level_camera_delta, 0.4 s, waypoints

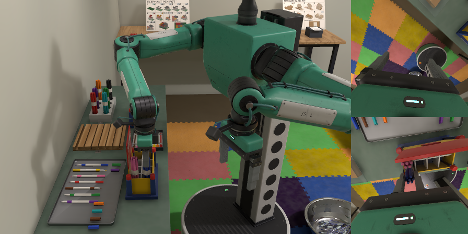R -101 702 970, 0 100 0, -5 0 100, 25. L 156 530 690, 0 100 0, -44 0 90, 110. Base. Camera 850, 0 48 88, 100 0 0

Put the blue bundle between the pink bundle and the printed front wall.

R500500499500500500515 L500500500 B500500500
